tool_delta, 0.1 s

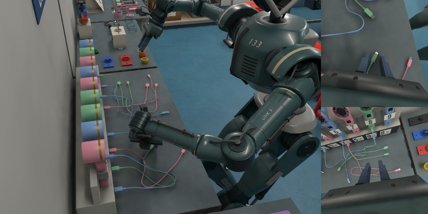R -89 571 1286, -50 86 -11, -22 0 98, 23. L -42 761 856, 10 86 51, 98 -1 -19, 30. Base. Camera 791, 0 57 82, 100 1 0

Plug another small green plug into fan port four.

R500500500 L492500513501500498500 B500500500
